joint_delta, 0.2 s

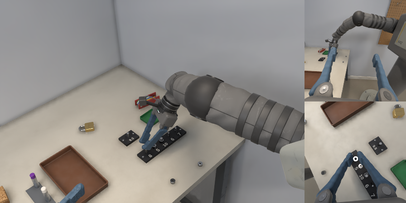R joints 98 -16 134 69 -60 -82 81, 682 -213 58, 23 48 -85, 91 -42 0, 15. L joints 19 28 7 116 -98 106 -83, 420 143 319, -3 -100 -7, -100 3 -8, 124. Camera 63 299 902, 58 -52 -63, -70 -72 -5

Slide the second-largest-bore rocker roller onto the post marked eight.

R495499502494501500496485
